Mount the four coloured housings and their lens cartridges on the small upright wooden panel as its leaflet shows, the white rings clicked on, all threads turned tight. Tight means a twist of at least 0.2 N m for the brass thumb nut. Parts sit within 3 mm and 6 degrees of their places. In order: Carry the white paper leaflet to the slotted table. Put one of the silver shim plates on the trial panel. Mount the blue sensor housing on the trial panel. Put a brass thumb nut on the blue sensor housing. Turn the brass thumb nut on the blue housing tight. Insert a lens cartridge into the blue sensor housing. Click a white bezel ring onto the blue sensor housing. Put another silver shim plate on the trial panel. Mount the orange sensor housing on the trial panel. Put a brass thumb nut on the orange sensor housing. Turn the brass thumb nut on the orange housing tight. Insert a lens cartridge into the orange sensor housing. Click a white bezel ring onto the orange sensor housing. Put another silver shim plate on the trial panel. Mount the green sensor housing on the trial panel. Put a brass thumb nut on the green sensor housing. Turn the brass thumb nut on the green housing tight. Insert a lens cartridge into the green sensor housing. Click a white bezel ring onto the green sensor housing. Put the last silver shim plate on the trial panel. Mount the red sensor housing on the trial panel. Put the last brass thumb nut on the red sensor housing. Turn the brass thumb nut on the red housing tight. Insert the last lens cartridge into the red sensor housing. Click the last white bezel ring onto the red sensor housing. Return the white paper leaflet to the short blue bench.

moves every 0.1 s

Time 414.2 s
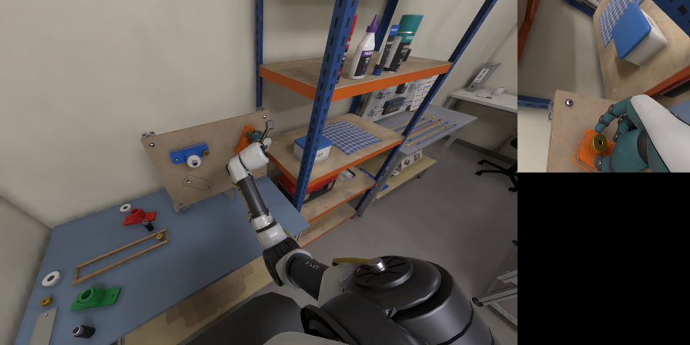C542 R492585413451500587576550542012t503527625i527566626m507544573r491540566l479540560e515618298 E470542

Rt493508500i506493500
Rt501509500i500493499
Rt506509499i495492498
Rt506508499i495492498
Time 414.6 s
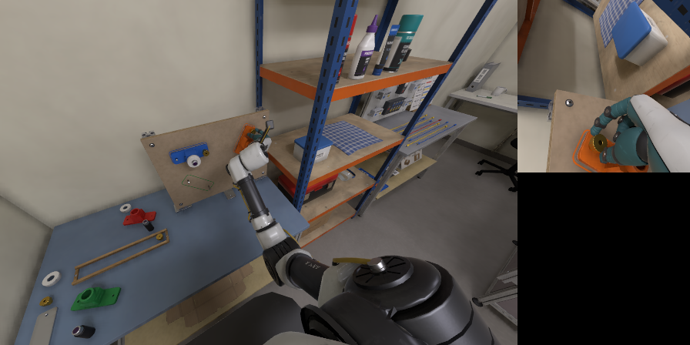C542 R492585413451500587576550542001t501536625i529559625m507544573r491540566l479540560e515618298 E470542

Rt506504500i496495499
Rt507503500i496496499
Rt508502500i496496499
Rt509502499i495496498
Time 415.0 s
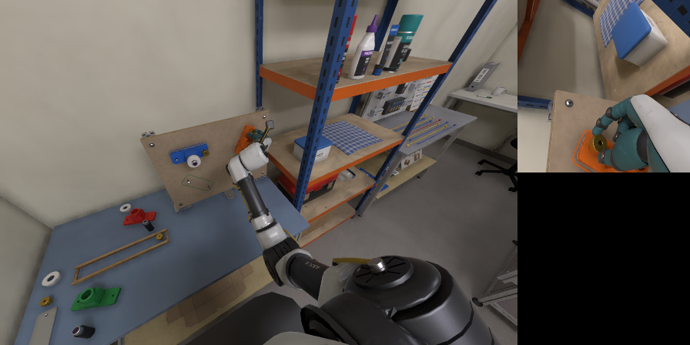C542 R492585413451500587576550542004t503533625i526561626m507544574r491540566l479540560e515618298 E470542

Rt510503499i494496498
Rt510504499i494496498
Rt509505499i494495498
Rt508506498i495494498
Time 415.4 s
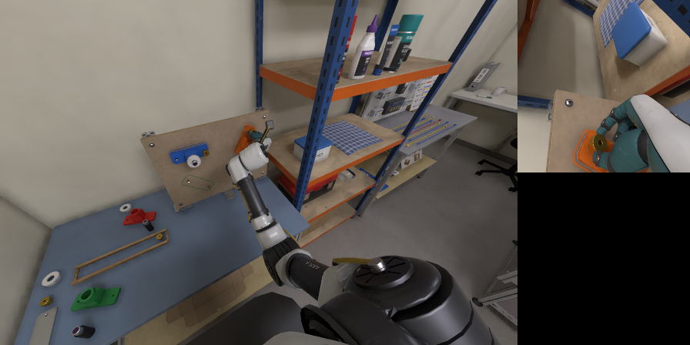C542 R492585413451500587576550542009t511530625i518564626m507544574r491540566l479540560e515618298 E470542

Rt507507498
Rt503498500i498502500
Rt502495500i500505500
Rt499496500i501505500
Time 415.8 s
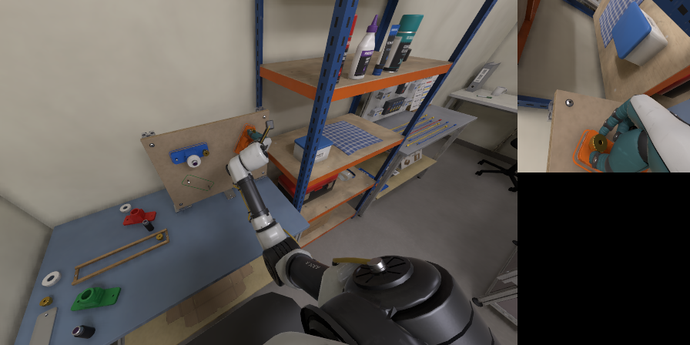C542 R492585413451500587576550542014t515526625i515567626m507544574r491540566l479540560e515618298 E470542

Rt493498500i506502500
Rt488503500i512497500
Rt486507500i514493500
Rt490508499i509492499
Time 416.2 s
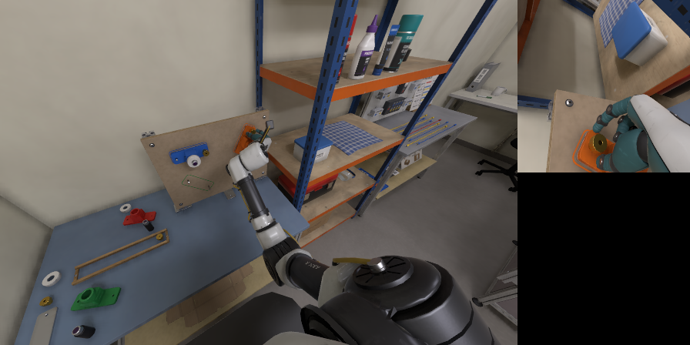C542 R492585413451500587576550542012t503527626i527565626m507544573r491540566l479540560e515618298 E470542

Rt497508499i502493499
Rt504508500i497493499
Rt507508500i495492499
Rt507504500i496495499
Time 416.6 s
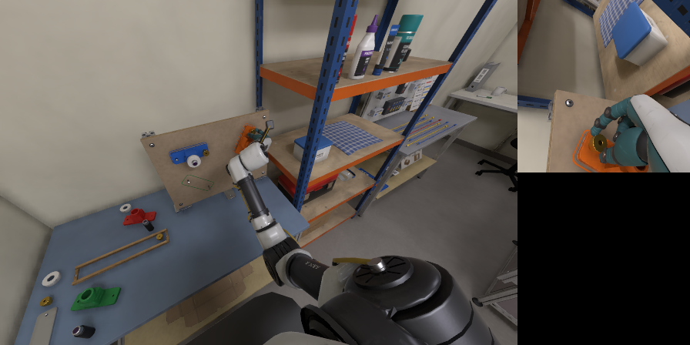C542 R492585413451500587576550542001t501535625i528559626m507544573r491540566l479540560e515618298 E470542

hold
Rt508503499i496496498
Rt508503499i494497498
Rt510503499i494497498
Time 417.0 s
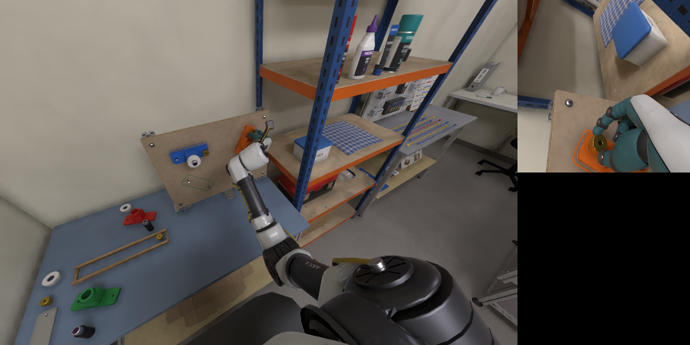C542 R492585413451500587576550542005t505533625i524561626m507544573r491540566l479540560e515618298 E470542

Rt510503499i494496498
Rt510505499i494495498
Rt509506498i495494498
Ri496494498
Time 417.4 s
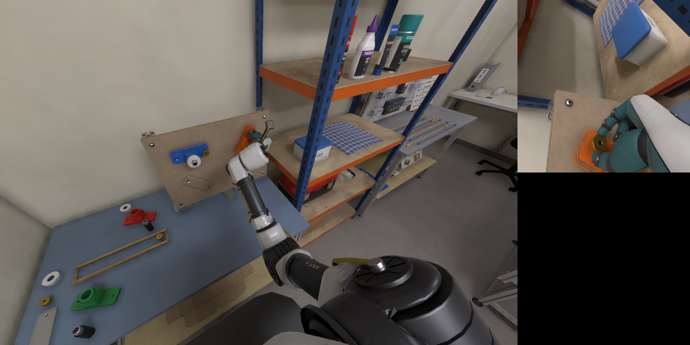C542 R492585413451500587576550542009t512530625i518564626m507544573r491540566l479540560e515618298 E470542

Rt503499500i497501500
Rt502496500i499504500
Rt501496500i501505500
Rt496497500i504503500
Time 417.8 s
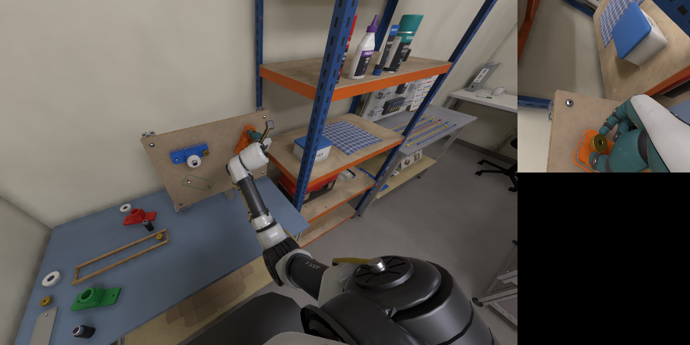C542 R492585413451500587576550542015t515526625i516568625m507544573r491540566l479540560e515618298 E470542

Rt490501500i510499500
Rt485505500i513495500
Rt488507500i512493500
Rt495508500i505493500
